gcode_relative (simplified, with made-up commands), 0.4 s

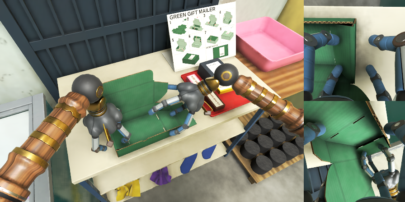R 705 -117 904, 28 72 -63, -11 68 73, 160, tips 0 -89 179, 91 0 179, 0 91 179, -91 0 179. L 738 114 881, -1 -5 -100, -60 80 -3, 90, tips 0 54 179, 55 0 179, 1 -55 179, -55 0 179. Base. Camera 362 152 1530, 53 -32 -78, -53 -85 0

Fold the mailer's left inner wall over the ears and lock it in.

T1 G91 G1 X0.1 Y-0.3 Z-0.1 A0.0 B0.0 C0.0 S181.2
T2 G91 G1 X-0.1 Y2.4 Z-25.5 A1.8 B-0.4 C-0.1 S89.7
